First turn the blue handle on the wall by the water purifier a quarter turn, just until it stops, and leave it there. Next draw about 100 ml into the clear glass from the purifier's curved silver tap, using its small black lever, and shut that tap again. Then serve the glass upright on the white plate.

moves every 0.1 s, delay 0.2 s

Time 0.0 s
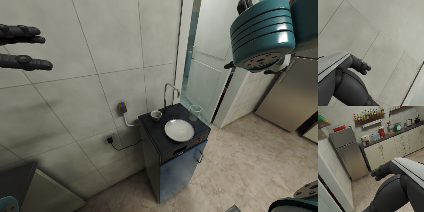C536 R570525336515551585598500482096t515488623i521606624m504606625e597483269 L443507306576508565559533427096t515512623i521394624m504394625e405584256

hold
R500503500 L500503501
R500510501e498507500 L500511501e497510501
R499519502e497516499 L499520502e495518503
R499526502e497522500 L499526502e494524504
R499528501e498522502 L499527501e495525502
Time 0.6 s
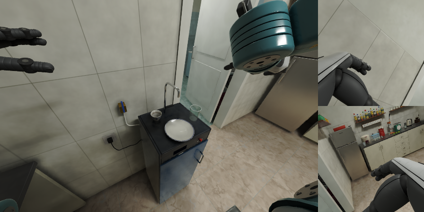C536 R570526336515551585598500482096t515488623i521606624m504606625e597482269 L443508306576508565559533427096t515512623i521394624m504394625e405584255

R500525499e499522502 L500525499500500500500e495523503
R501521499e501523500 L500521499e494519506
R501517499e502523497 L500517501e491514509
R501510499e503520495 L500511502e492508509
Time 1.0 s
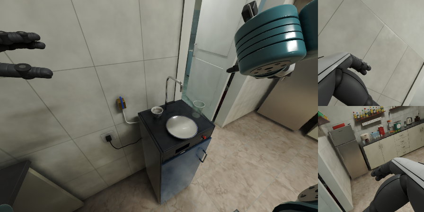C536 R571527333515551585598500482096t515488623i521606624m504606625e597481265 L444510302576508565559533427096t515512623i521394624m504394625e405585252

R501502498
hold
hold
hold
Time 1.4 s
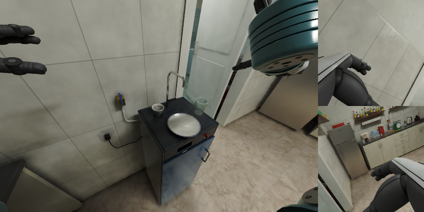C536 R573524330515551585598500482096t515488623i521606624m504606625e600483261 L445507300576508565559533427096t515512623i521394624m504394625e403582253

hold
L491505506499500500500t500498501i500502501m500503500
L482509513498499500500t500492501i500508501m500508500
L473514521497498501500t500489501i500511501m500512500
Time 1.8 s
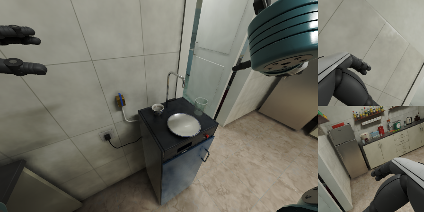C536 R573524330515551585598500482096t515488623i521606624m504606625e599483261 L445508301576508565559533427096t515512623i521394624m504394625e403583253

L469518526497497501500t500488500i500513500m500512500
L470523530495495502500t500488500i500511500m500512500
L476528533493493503500t500488500i500511500m500512500
L488532534490491504500i500505501m500504500
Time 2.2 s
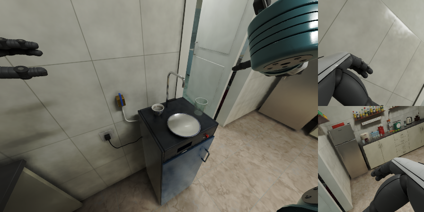C536 R573524330515551585598500482096t515488623i521606624m504606625e599483261 L433514310573512567561530427077t515500624i521408625m504407625e401587247

L499535533488489504500t500498500i500501500m500501500
L508534530487488505500t500498500i500501500m500501500
L514533528487488505500t500488499i500508499m500506499
L517532526487488505500t500499500i500501500m500502500
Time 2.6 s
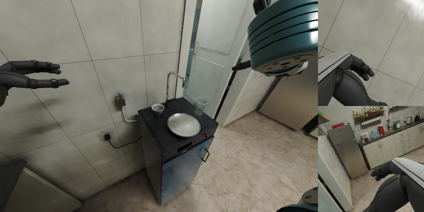C536 R573524330515551585598500482096t515488623i521606624m504606625e599483261 L429528324563526573569524432062t515491624i521414626m504413625e402589246

L520531525487488505500t500496500i500503500m500502500
L521530524487488505500t500505500i500497500e507487517
L522530524487488505500i500499500e498479517
L521531524487488505500e500475518
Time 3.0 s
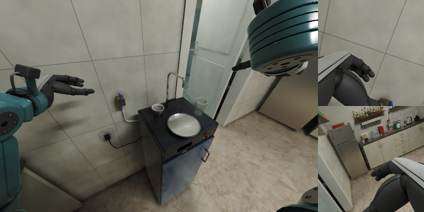C536 R573524330515551585598500482096t515488623i521606624m504606625e599483261 L436542335548545576579517441054t515486624i521418626m504417625e409589252

L521530523487489505500e504473521
L520528521488490505500e509475521
L516525519489491504500m500499500e517483519
L513519515491493503500e520490515
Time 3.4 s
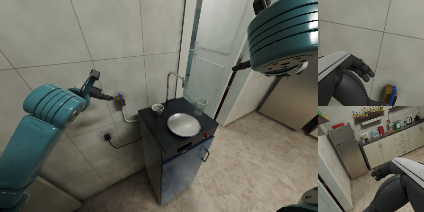C536 R573524330515551585598500482096t515488623i521606624m504606625e599483262 L444556345531561573587513452057t515489624i521417626m504417625e410579260

L511514511494495502500e517494511
L506508506497497502500
hold
hold
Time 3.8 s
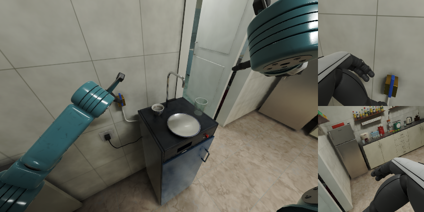C536 R573524330515551585598500482096t515488623i521606624m504606625e599483262 L449564351521570568591512459058t515489624i521417626m504416625e416574266

hold
L501506509
L502512518
L502514522
L502513521
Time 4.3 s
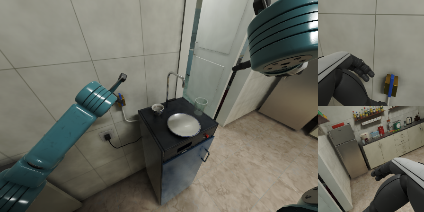C536 R573524330515551585598500482096t515488623i521606624m504606625e599483262 L449565352520571568591512460058t515489624i521417626m504416625e418574267

L502511518
L502509515
L505506513
L509504511500501500500
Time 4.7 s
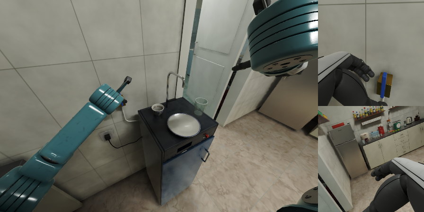C536 R573524330515551585598500482096t515488623i521606624m504606625e599483262 L450570361520571567591512460058t515489624i521417626m504416625e422574269

L513502508501503503500
L514501506502505505500e500492503
L518502507502507506500e497489504
L520505510502509506500i502505500e499492504
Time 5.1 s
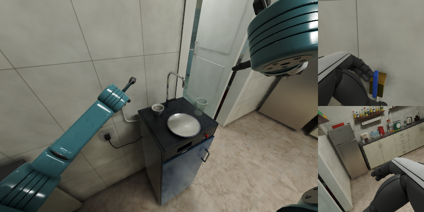C536 R573524330515551585598500482096t515488623i521606624m504606625e599483262 L453572365520571567590514459058t515489624i520415625m504416625e425573270

L520508510502509506500e503498502
L517510509502509506500i503507500
L516512508501510507500
L516515508501510507500i503508500m500501500
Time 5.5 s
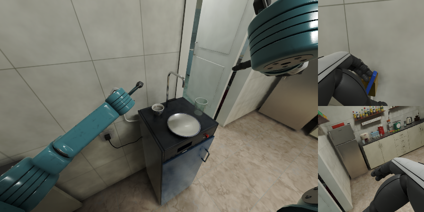C536 R573524330515551585598500482096t515488623i521606624m504606625e600483262 L458573368519571568585523452060t515489624i518412625m504416625e425570271

L515517507502510507500i503508500
L514519505502511507500i503508501m500503501
L512521504501511506500m501505501
L511522504500510505500
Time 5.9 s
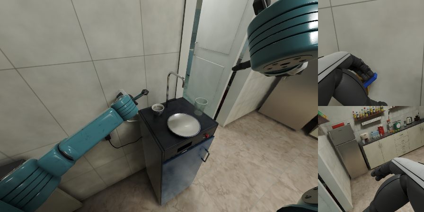C536 R573524330515551585598500482096t515488623i521606624m504606625e600483262 L462577370518570569577534445060t515489624i520416625m503413624e425572271

L508518504m501509501
Li500499500m501511501
Li499496500m500513501
Li499495500m500514501
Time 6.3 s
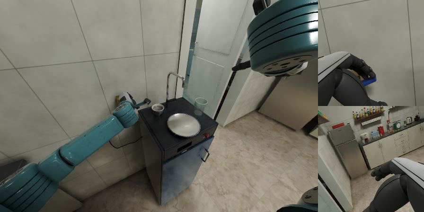C536 R573524330515551585598500482096t515488623i521606624m504606625e599483262 L464582371518570569568542440059t515489624i523422626m504410625e424574270

Lm499515500
L503511501m499516499
L503513501m499517499
L502515501m499517498
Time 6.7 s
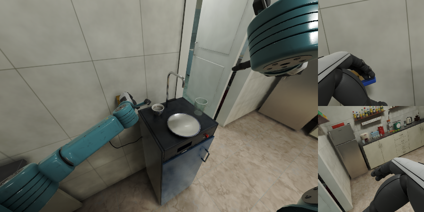C536 R573524330515551585598500482096t515488623i521606624m504606625e599483262 L465582371519569570567543439060t515489624i522418626m505411626e424574270

L502516501m498518498
L502516500m498519498
L502516500m498519497
L502516500m498520497
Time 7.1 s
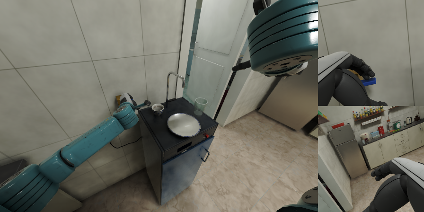C536 R573524330515551585598500482096t515488623i521606624m504606625e599483262 L465584371519569569567543439060t515489624i522417626m506412626e424575269

L502518500
L500501501500500500500m497521496
Lm497522496
Lm498519496
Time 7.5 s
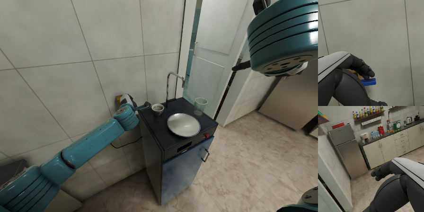C536 R573524330515551585598500482096t515488623i521606624m504606625e599483262 L465585372519568570566544439060t515489624i522417626m506412626e424576269

hold
Lm499510498
Lm499507499
Lm499505499
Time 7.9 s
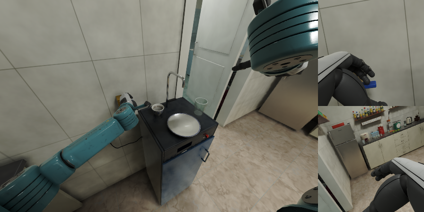C536 R573524330515551585598500482096t515488623i521606624m504606625e599483262 L465583372519568571566545440053t515489624i522417626m504425624e424575269

R500502501500500501500 Lm499503500
R501507500499501505500e502501499 Lm499502500
R502515500497503510500e504503498 Lm499501500
R502522498495505517500e507505497 Lm499499501
R500530497494507524500e510507496 Lm500498501
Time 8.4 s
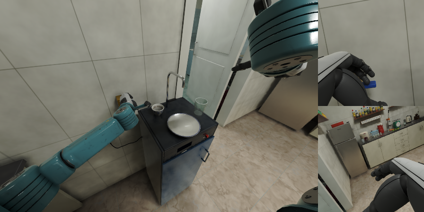C536 R573526330514552584598503482096t515488623i521606624m504606625e600483262 L465583372519568571566545440054t515489624i522417626m503424624e424575269

R497537495494510531500e513509494 L499506501m500497501
R491541492493514538500e515512494 Lm500496501
R484542489492518544500e517514493 Lm499496502
R476539488491523549500e518517493 Lm499496502
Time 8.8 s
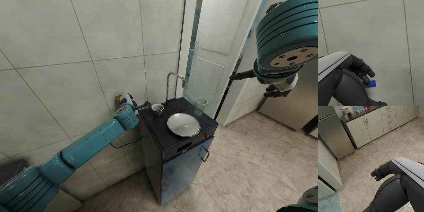C536 R573538328504561579590532471096t515488623i521606624m504606625e604486260 L465583371519568571566545439055t515489624i522417626m504422624e424575269

R467533488489528554500e519519494
R460523492487533558500e520522495 Lm499498501
R456510497485539560500e520524495
R456496505481544562500e520526497
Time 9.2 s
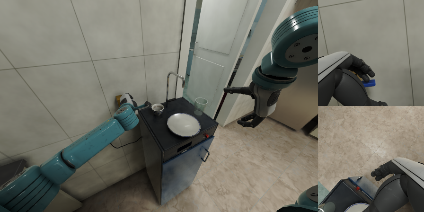C536 R562554323483565574536574443096t515488623i521606624m504606625e611492257 L465584371519568571566544439057t515489624i522417626m504417626e424575269

R461484516477547563500e519528498
R472476527473550563500e518529499
R486473537469551561500 Lm499500500
R501474545466551560500
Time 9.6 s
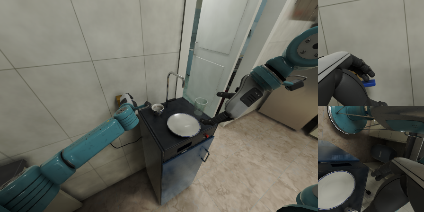C536 R544554324471563572435542437096t515488623i521606624m504606625e619503255 L465584372519568571566544439058t515489624i522417626m504416626e424575269

R516482550463550558500 Lm500501499
R529495552462548554500
R537510550461545550500
R541523543461543546500 Lm499502500
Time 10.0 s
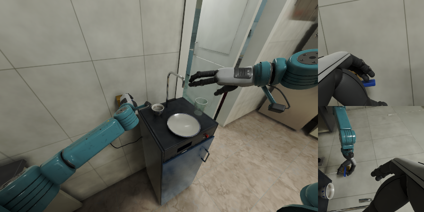C536 R543544341464569563413450505096t515488623i521606624m504606625e625514256 L465584372519568571566544439058t515489624i522417626m504415626e424575269

R541535535463540541500
R538543526465537535500
R533547517467533530500e503518508 Lm499503500
R528546509470529525500e502516507
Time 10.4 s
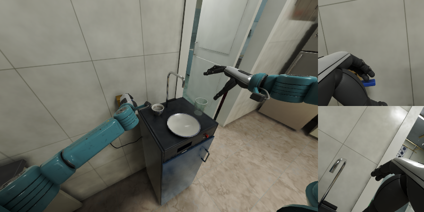C536 R559552359450572549484437576096t515488623i521606624m504606625e628525259 L465584372519568570566544439058t515489624i522417626m504415625e424575269

R522543503474525520500e501514507
R516537499479520514500e501510505
R511529497484515510500e501507503
R507519497489510506500 Lm499503500
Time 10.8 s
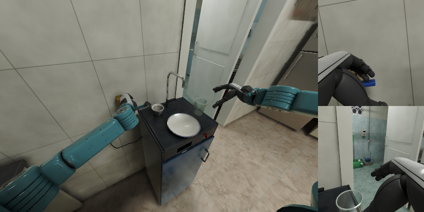C536 R571571363442570541538480590096t515488623i521606624m504606625e629532262 L465584372519568571566544439058t515489624i522417626m504416625e424575269

R503510498494505503500
Lm499504500
R500501500 Lm499504501
hold
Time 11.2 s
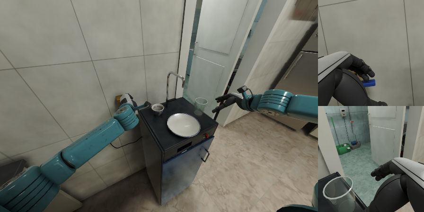C536 R574580362440571538553500585096t515488623i521606624m504606625e629533263 L465584372519568571566544439058t515489624i522417626m504416625e424575269

hold
R492504506t500501501i500499501m500498500 L502495494t500502501i499498500m499503500
R485507511t500505501i500495501m500495500 L505488487498500499500t500507501i499493500m499496500
R481509513t500504501 L507483477498501496500t500512500i500487499m500487499
R481509513t500508501i500493501m500495500 L507484467497502493500t500516499i500484499m501481499e484503492
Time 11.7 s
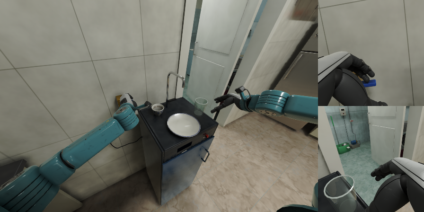C536 R572581363440571538553500585096t515489623i521605625m504605625e629534265 L466582370519569570566544439058t515490624i521416626m503418626e424575269

R480509513t500507500i500494500m500495500 L505490460496504489500t500513499i500487499m501485499e480508488
R480509513t500506500i500495500m500495500 L503496458496504487500e479513484
R483508511t500505500i500496500m500495500 L502499457495504487500e481515482
R488506508t500506500i500495500m500495500 L502499456495505487500t500501500e483515481
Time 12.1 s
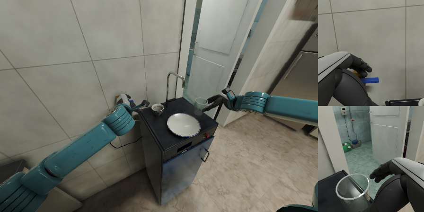C536 R564585369440571537553500585085t515498624i521596626m504599625e627539274 L469577356530569566568533435092t515507624i521399625m504400625e418577266

R494503504t500506500i500495500m500495500 L503499456495505487500m500499500e484515481
Rt500505500i500496500m500495500 L503499456495505487500e486514481
Rt500505500i500495500m500495500 L503499458495504487500e488513481
Rt500505500i500495500m500495500 L503499460495504488500e489513482
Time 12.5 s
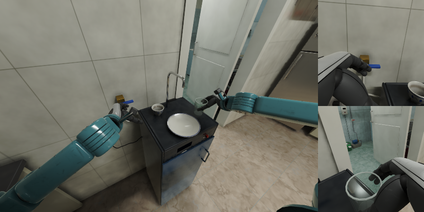C536 R559587372440571538553500585073t515504624i521591625m504593625e625542280 L470576337547565560568516429096t515509624i521398625m504398625e411583258

Rt500505500i500495500m500495500 L502500467496504490500e492511485
Rt500505500i500495500m500495500 L501500476497503492500e494508488
Rt500505500i500495500m500495500 L501500487
R500500500t499500500i501500500m500495500
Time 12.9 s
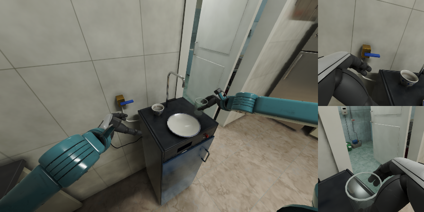C536 R559587371440571538553500585062t515509624i521585625m504587625e625542280 L472575322560560553566501425096t515509624i521398625m504398625e406588251

Rt500499500i500501500m500495500
Rm500495500
Rt500502500i500499500m499500500
Rt500512500i500493500m500498500
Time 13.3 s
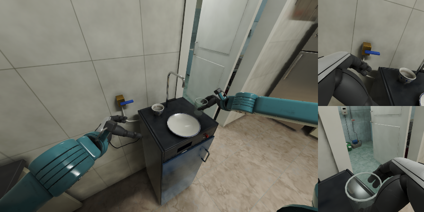C536 R559587372440571538553500585059t515509624i521585625m504582625e625542280 L472575320561559552565499424096t515509624i521398625m504398625e406589249

Rt501523498i500486499m500495499
Rt502528495i499483498m500491498
Ri499483498
R500495500t502527495i499481498m500489498
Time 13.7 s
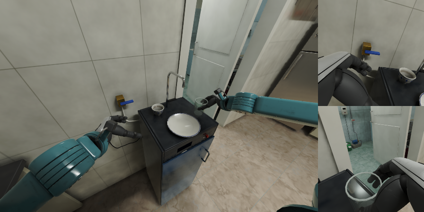C536 R559587372440571538553500585056t515512625i521583626m504582625e625542280 L472575320561559552565499424096t515509624i521398625m504398625e406589249

R500487500i500481497
R496478499501499500500
R490473495500497500500
R479477490500495500500
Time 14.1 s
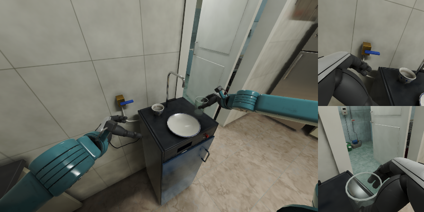C536 R559584371440571538553500585055t515512624i521583625m504581625e625542280 L472575320561559552565499424096t515509624i521398625m504398625e406589249

R468488485500492500500
R461497483500490500500
R459500482500489500500
R459500481500489500500
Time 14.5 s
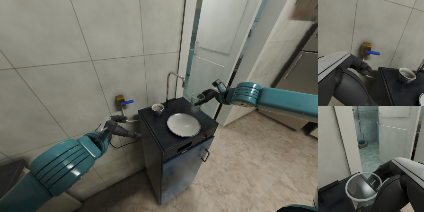C536 R549576367437571532546500589055t515512624i521583625m504581625e624542281 L472575320561559552565499424096t515509624i521398625m504398625e406589249

R458499481500489501500
R459499481500489501500
R459500481500489500500
R459500481500489500500
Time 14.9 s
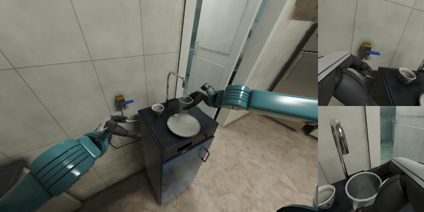C536 R531576358433571522531500595055t515512624i521583625m504581625e621545288 L472575320561559552565499424096t515509624i521398625m504398625e406589249

R459499482500489501500e482508522
R459500482500489501500e482506522
R459500482500489500500
R466507484500491500500
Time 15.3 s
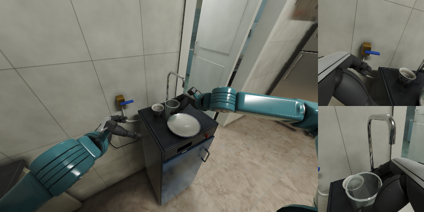C536 R514577350430570511516500599055t515512624i521583625m504581625e614549297 L472575320561559552565499424096t515509624i521398625m504398625e406589249

R478517490500494500500
R490522495
R497519498
R500513500
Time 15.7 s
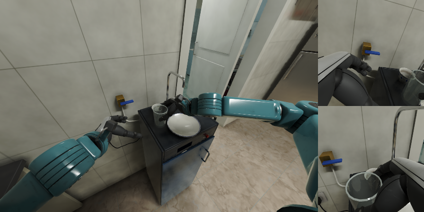C536 R502581344429571503504500600055t515512624i521583625m504581625e607553304 L472575320561559552565499424096t515509624i521398625m504398625e406589249

R500506500
hold
hold
hold
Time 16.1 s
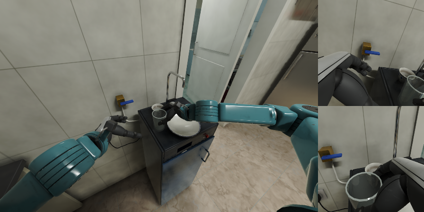C536 R501586344429571503504500600055t515512624i521583625m504581625e606555304 L472575320561559552565499424096t515509624i521398625m504398625e406589249

R501501500
R501503500
R500504500
R500504500
R500504500
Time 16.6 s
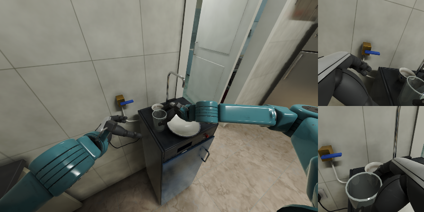C536 R501587344429571503504500600055t515512624i521583625m504581625e606556304 L472575320561559552565499424096t515509624i521398625m504398625e406589249

R501505500
R500500500
R500499500t500527495i499482498m501490498
hold
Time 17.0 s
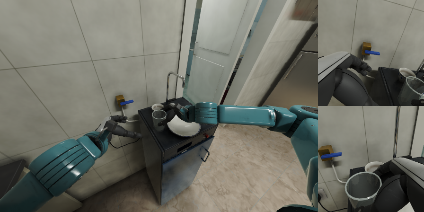C536 R501587344429570504504499600055t516512624i522583625m504581625e606556304 L472575320561559552565499424096t515509624i521398625m504398625e406589249

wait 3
Rt500519498i499487499m500493499
Rt500506500i500496500m500498500
Rt500499500i500501500m500501500
Rt500499500
Rt500499500i500502500m500502500
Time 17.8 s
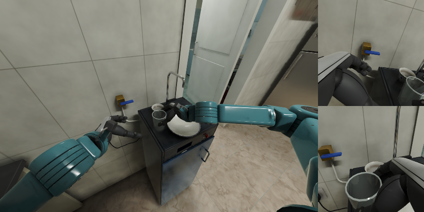C536 R501587344429571503504500600058t515510625i521584625m505582626e606556304 L472575320561559552565499424096t515509624i521398625m504398625e406589249

Rt500498500i500502500m500502500
Rt500494500i500506500m500506500
Rt500489500i500511500m500511500
Rt500491500i500509500
Ri500504500
R501499500
R505495500
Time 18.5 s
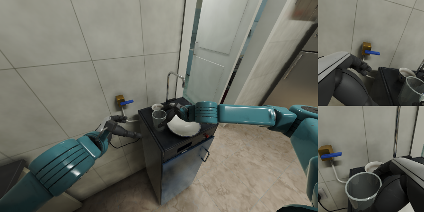C536 R501587344429571503504500600078t515501625i521594626m504592626e606556304 L472575320561559552565499424096t515509624i521398625m504398625e406589249

R510490499 L501501501
R517484499 L506503505
R523478500 L512506510
R531474502500499500500 L517508515
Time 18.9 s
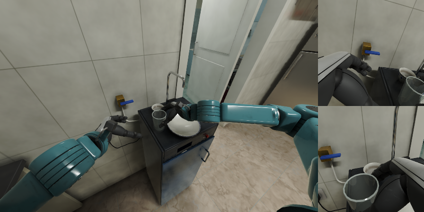C536 R503585344429571503505500600081t515499625i521595626m504594626e608554303 L472575320561559552565499424096t515509624i521398625m504398625e406589249

R539475506500497500500 L520510519
R545483512500495500500 L522511520
R548492519501494500500 L521511520e518500511
R549497523501494500500 L518510516e514499509
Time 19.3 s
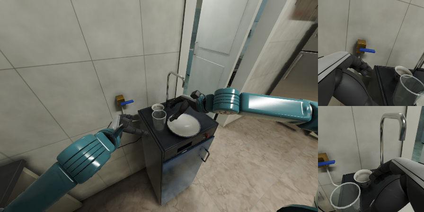C536 R516575345429571502503500600081t515499625i521594626m504594626e617547293 L479579326562559552565499424096t515509624i521398625m504398625e412591253

R549499525501493500500 L512507512
R548500528502492500500 L507503506
R543502533502491500500
R532505540502490500500
